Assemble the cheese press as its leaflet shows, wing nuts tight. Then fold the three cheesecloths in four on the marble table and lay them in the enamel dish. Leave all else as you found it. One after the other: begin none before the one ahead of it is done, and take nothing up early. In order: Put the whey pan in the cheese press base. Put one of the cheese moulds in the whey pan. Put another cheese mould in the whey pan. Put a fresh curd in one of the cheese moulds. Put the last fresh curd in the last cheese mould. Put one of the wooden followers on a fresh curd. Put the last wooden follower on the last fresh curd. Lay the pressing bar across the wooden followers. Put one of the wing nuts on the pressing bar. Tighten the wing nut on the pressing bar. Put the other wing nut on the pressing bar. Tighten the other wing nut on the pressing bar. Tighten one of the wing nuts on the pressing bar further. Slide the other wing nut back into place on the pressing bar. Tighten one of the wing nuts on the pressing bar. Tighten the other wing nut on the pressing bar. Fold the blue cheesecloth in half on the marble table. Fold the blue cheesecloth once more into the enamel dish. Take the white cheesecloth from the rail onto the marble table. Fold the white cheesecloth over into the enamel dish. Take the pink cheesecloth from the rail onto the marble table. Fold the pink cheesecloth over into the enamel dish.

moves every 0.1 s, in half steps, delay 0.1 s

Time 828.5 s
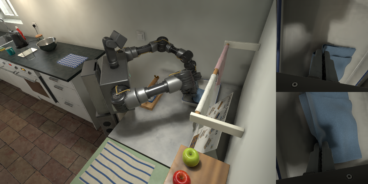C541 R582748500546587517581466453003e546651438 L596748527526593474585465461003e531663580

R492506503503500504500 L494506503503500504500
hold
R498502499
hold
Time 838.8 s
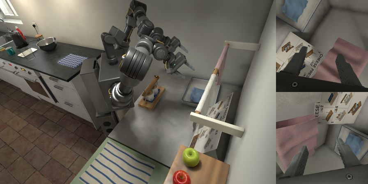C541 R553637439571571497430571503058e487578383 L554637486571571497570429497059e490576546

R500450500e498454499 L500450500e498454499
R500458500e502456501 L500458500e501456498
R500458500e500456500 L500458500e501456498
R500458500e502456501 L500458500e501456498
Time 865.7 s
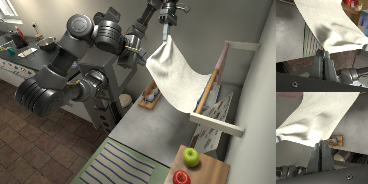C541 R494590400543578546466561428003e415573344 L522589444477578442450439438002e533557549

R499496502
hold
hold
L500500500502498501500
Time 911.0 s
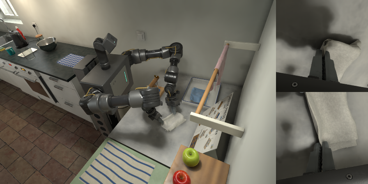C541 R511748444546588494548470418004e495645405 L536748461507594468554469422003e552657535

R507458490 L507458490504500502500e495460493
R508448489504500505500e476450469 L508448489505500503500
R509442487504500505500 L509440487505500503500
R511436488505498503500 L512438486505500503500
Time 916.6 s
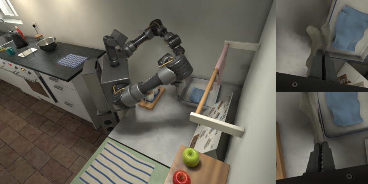C541 R548708493531592525587483454004e536616422 L561708520510598482589483458003e523628585

R509500500 L509500500
R520500501499500497500 L520500501499500497500
R538500502498502495500 L538500502498500495500
R553500503497502492500 L553500503497500492500
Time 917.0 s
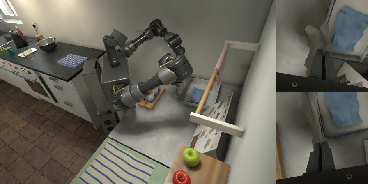C541 R549708493532592525587482454004e536617422 L563708520511598482589482458003e523628584

R568498504496502491500 L568500504496500491500
R579498505495502488500 L579500505495500488500
R584498508496502486500 L583500505496498486500
R582500507498502487500e506510519 L582500507496498486500
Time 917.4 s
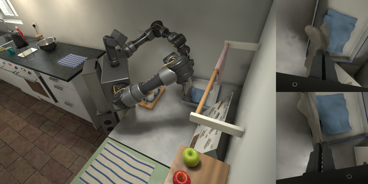C541 R562708493538590522585476453004e537619423 L576708521517596479588476458003e525630582

R581500504498502487500 L581500504495498488500
R580500502496502486500 L580502503493500487500
R577504500496502486500 L577504500494500486500
R575508499496502486500 L576508497495498484500
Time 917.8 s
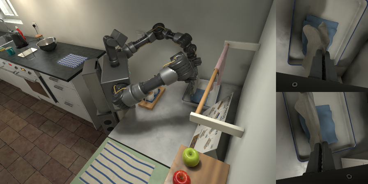C541 R581708494546587518582467453004e539623428 L594708522525593475585466460003e528635577

R572510497496504486500 L573510495496498486500
R568510495496504486500 L572512493494498486500
R567510492496502486500 L569512493494498486500
R569510493494502486500 L569512493494498486500
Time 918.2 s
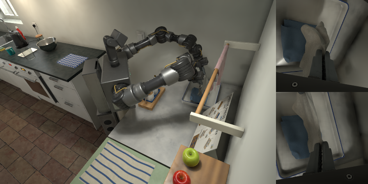C541 R593710494553584515578459452004e541626430 L607710521533590473583458462003e530640572

R569512493494502486500 L569512493496500486500
R566514494496502486500 L567514492496500486500
R557518494498502487500 L558520492496498486500
R548524494497502489500e508524520 L549524492495498488500
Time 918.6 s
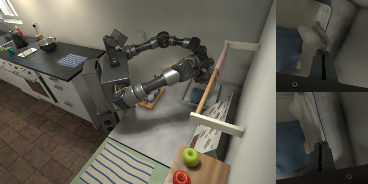C541 R609713492561578511573450453004e543633435 L622713520542586469578449464003e533649561

R534530495497502492500 L535532494496498491500
R522536498497500494500 L522536496497500494500
R508540497498500495500 L508540497498500495500
R496538500 L499538502
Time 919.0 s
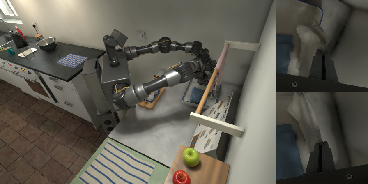C541 R615720491565576508570445454004e545638438 L628720518546582467575444466003e535656557

R484536505 L486538506
R476536512501500503500 L477534510501500503500
R472534515503500504500 L470534514503500504500
R469532515503498506500 L467532515503500506500e497496535
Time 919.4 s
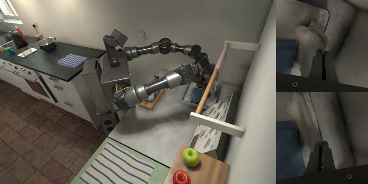C541 R612727493565576509570446453004e546642439 L626727520546583468576444466003e534659564

R465532515504498509500 L467530516503500508500
R465530515504498509500 L467528516504500509500
R466526518504498509500 L467528516504500509500
R466528518504498509500 L466528518506502510500
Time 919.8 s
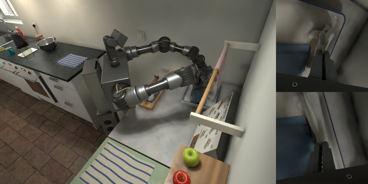C541 R606733496561579512573451453004e546645439 L619733523542586470578449464003e534658569

R464528517503498511500 L466528518505502512500
R465530515503498511500 L465530515505500512500
R467528516506498510500 L465530515504500509500
R467528516506498510500 L464528517506500510500
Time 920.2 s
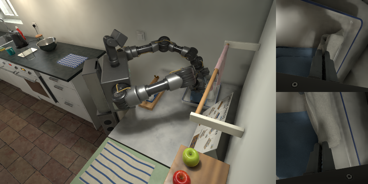C541 R599739499555582514577457452004e547648439 L612739526536589473582456462003e534659573

R467526516506498510500 L467526516505500512500
R469524515503498511500 L470524514505500512500
R474520511504498509500 L476520512504502509500
R479514509503498508500 L481514510505502507500
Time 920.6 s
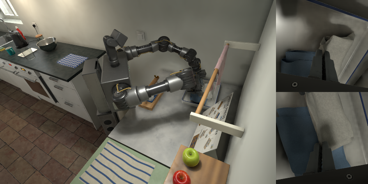C541 R593744502549585518580464452004e548651439 L606744529529593476584463461003e533660574

R486510506503498506500 L486510509503500506500
R493504505 L491506504
R497502501 L496502500501500503500
L498500499
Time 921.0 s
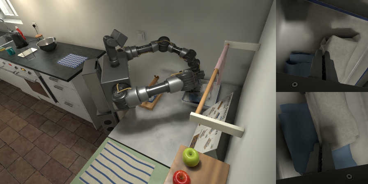C541 R590746504546587520582468452004e548652439 L603746531526594478585467460003e533660574

L500498500
hold
hold
L500500500500500500504
hold
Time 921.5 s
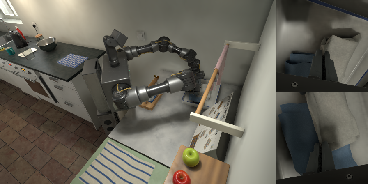C541 R590746504546587520582468452004e548652439 L603746531525594478585468459003e533660574

R498500499500500500506 L498500499500500500507
hold
hold
R499498502 L499498502
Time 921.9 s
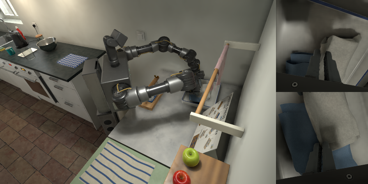C541 R590746504546587520582468452010e548652438 L603746531525594478585468459010e533660574

R499498502500500500507 L499498502500500500507
hold
hold
hold
R497498501500500500506 L497498501500500500505
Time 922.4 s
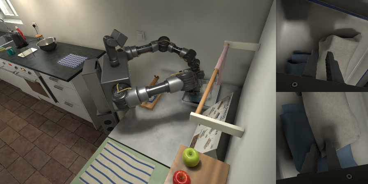C541 R590746504546587520582468452016e548652439 L603746531525594478585468459017e533660574

R495494502e498490504 L496494503
R491486504e497484505 L491486504500500500503
R487478507e496480507 L486478506
R482472509500500500505 L482472509
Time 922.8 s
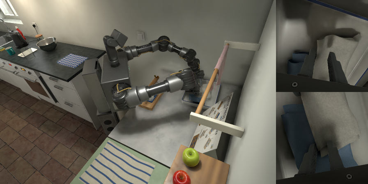C541 R589744504546587520582468452022e547650439 L602744531525594478585468459025e533658577

R482468509 L482468509
R480462508499500502504 L483462507500500500506
R480454503 L481452501e490460519
R482444500499500502505 L480442499499500502505e489456517
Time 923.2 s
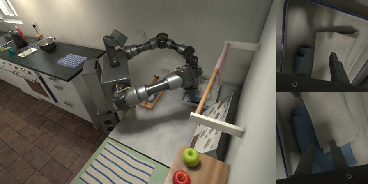C541 R585737506545587520582468452031e546644440 L599738533525594478585467459031e531652581

R482436495 L479436498e489454512
R482434495499500502505 L480436496499500502505e488454510
R481434497 L481434497499500502500
R484442496499500502500 L484440496498500504503
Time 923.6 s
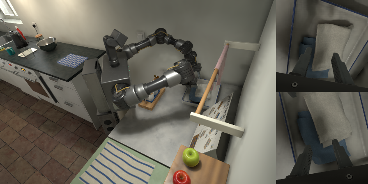C541 R581725505545587520582469452041e544634438 L595725532525594477586468460041e528642584

R486454497 L488452496
R492470498499500502500 L490470497
R496486498
R500496500501500503503
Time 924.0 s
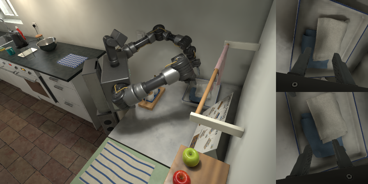C541 R579717505544588519582469452041e542630437 L592717532524594477586469460044e527638584

hold
R500502500500500500500
hold
hold
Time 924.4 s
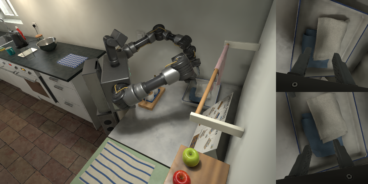C541 R579716505543588520583470452044e542629436 L592717532523594477586469460044e527638585

hold
B498500496
B493500485
R498498499 B485500468
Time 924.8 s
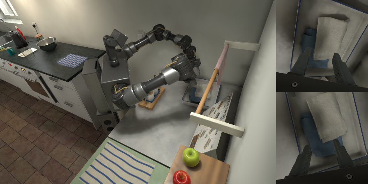C541 R578717503544588519582470451044e540629435 L592717530523594476586469459044e527638583

R496496495 L498496495 B478501451
L496494491503502499500 B472502437
R497496494 B468502428
B466502425
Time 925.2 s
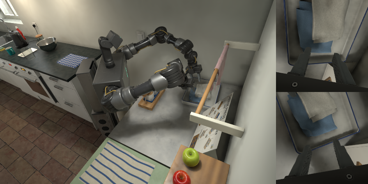C541 R569716482546588513575470441044e526629423 L587717506519595474579469447044e530638571

R498500499 L499500502 B466502426
B468502431
R499500502 B473502442
B479501454
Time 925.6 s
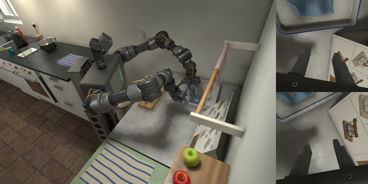C541 R551716454548588503561470427044e497629404 L573716474514595471567469432044e530638548

L504502502 B487501471
R504502505 L506502505
R505502507 L507502508
L503502506
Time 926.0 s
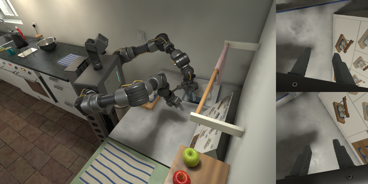C541 R543716445548588500556470423044e482629398 L567716464512595470561469427044e529638538

R502500501
hold
hold
hold
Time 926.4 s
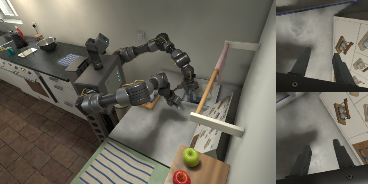C541 R544716445548588500556470423044e482629398 L567716464512595470562469427044e529638539

hold
hold
R500492500e500492500 L500492500e500492500
R498478499e500480500 L498478499e500480500
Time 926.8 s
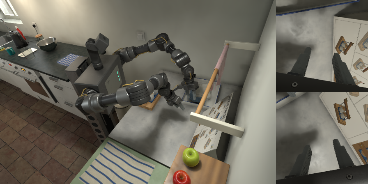C541 R544716445548588500556470423044e482629398 L567716465512595470562469427044e529638539

R500464500e500464500 L498462499e500464500
R499452502e500454500 L497452501e500454500
R499442502e497446501 L500442500e498446499
R498444499e496448498 L500444500e498448499
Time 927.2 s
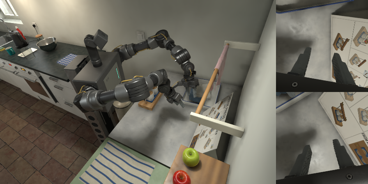C541 R544707445548588500556470423044e482620398 L567707465512595470562469427044e529629539

R499450497e498452499 L500450500e500454500
R501456498e500456500 L500456500e500456500
R502456501e500456500 L500456500e500456500
R499456502e500456500 L500456500e500456500
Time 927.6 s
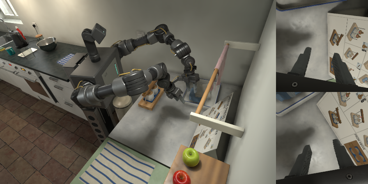C541 R544697445548588500556470423044e482611398 L567698465512595470562469427044e529620539

R499456502e500456500 L500456500e500456500
R498458499e500458500 L500458500e500458500
R500458500e500458500 L500456500e500456500
R500456500e500456500 L500456500e500456500
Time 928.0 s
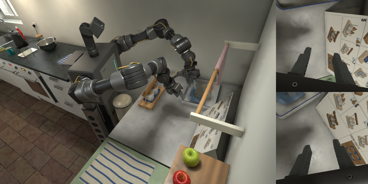C541 R544689445548588500556470423044e482602398 L567689465512595470562469427044e529611539

R500456500e500456500 L500456500e500456500
R500460500e500460500 L500460500e502460501
R500470500e504466500 L498470499e503466499
R500484500 L498486499e502480501
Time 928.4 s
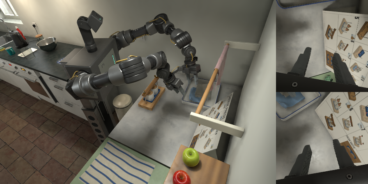C541 R544681445548588500556470423044e482596398 L567681465512595470562469427044e529604539

L500496500
hold
hold
hold
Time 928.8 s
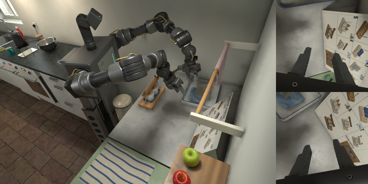C541 R544680445548588500556470423044e482593398 L567681465512595470562469427044e529602539

R498498499501500498500 L501496503499502497500
R501496498502502496503 L503496504499504493503
R505494498505504494500 L508494506498510487500
R509492496509506491505 L513492509499514481506
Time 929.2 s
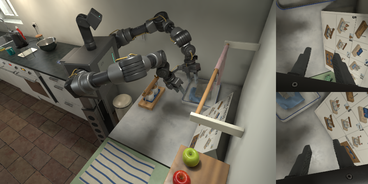C541 R544680445549587500555470422045e482593397 L568680465514594469559467426044e529602540

R512490495511506488500 L518488514497518476500
R513488493513506484503 L518488514496518473500
R512488495513508484500 L518486516497520471500
R512488495513508484503 L518488516497520471505
